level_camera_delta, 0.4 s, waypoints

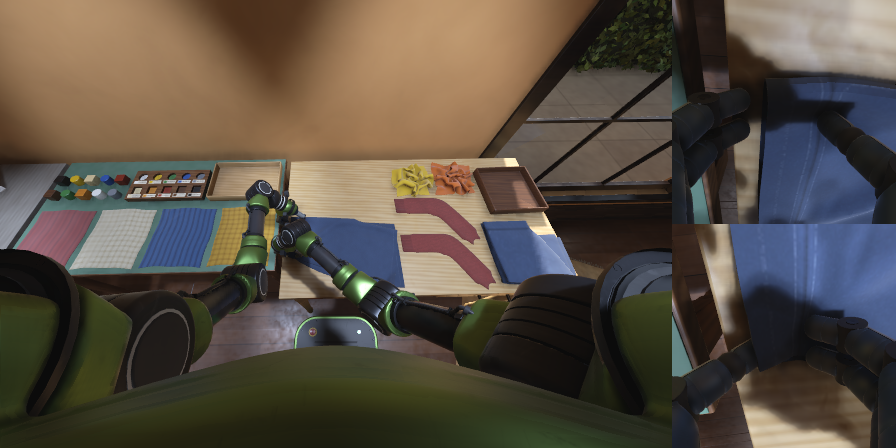R -181 877 326, 7 100 7, 100 -7 1, 23, tips 0 -18 140, 12 22 143, -12 22 143. L -189 875 472, 6 100 0, 100 -6 1, 45, tips 0 32 145, 12 -31 146, -12 -31 146. Base. Head 0 62. Camera 1694, 0 88 47, 100 0 0

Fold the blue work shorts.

R494500500500500499532t500485506i500513505m500515505 L500501499500500501501t500500501i500500500m500500500 B500500500
